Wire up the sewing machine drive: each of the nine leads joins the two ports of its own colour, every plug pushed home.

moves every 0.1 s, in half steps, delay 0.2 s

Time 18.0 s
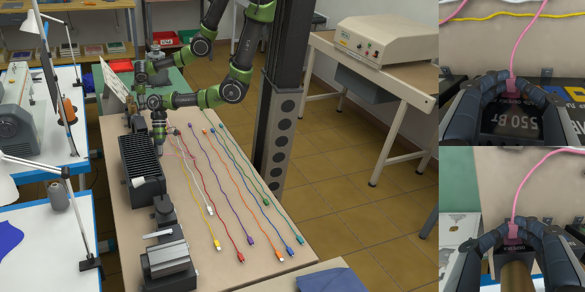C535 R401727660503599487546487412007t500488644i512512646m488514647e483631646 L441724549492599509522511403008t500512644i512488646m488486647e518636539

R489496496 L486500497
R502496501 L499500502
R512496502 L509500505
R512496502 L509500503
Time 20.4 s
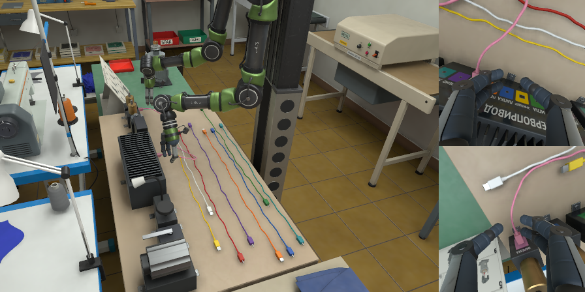C535 R414719664496599490501490401027t500477646i512522647m488521647e499636645 L456717534490599504557509418028t500523646i512478647m488478647e535637535

R558498517505572498500 L566504414497442497500
R558500517504572500500 L566504414495442496500
R558498517504572500500 L568506414495442496500
R558500517506572500500 L566504414495440496500
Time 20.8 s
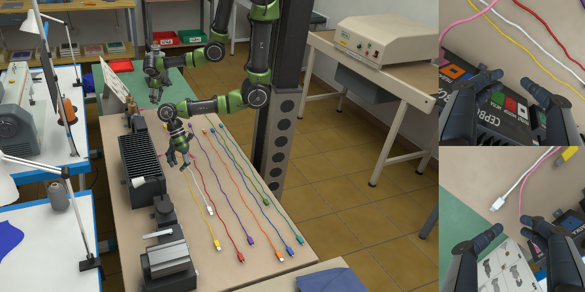C535 R423719667494600495463493407027t500477646i512522647m488521647e502636645 L466718520491600500580507440028t500523646i512478647m488478647e540637535

R558500517505572498500 L567504412496440499500
R558500517505572498500 L567504412496442499500
R556498516505574498500 L567504412497442497500
R555498518505572498500 L564504413495442496500
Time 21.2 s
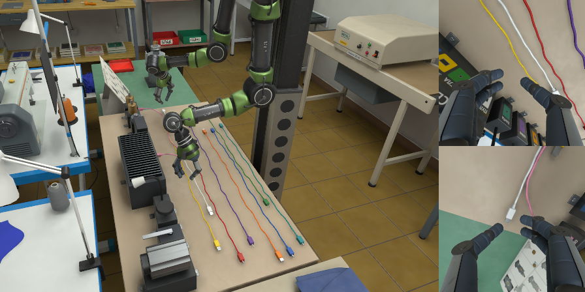C535 R432719670493600500430495429027t500477646i512522647m488521647e505637645 L476719506493600496595505468028t500523646i512478647m488478647e543637537

R552498515504568500500 L560504420497446497500
R548500514504560500500 L554504428497452497500
R539500510503546499500 L544504446497462497500
R527498508503532499500 L532502461496474499500
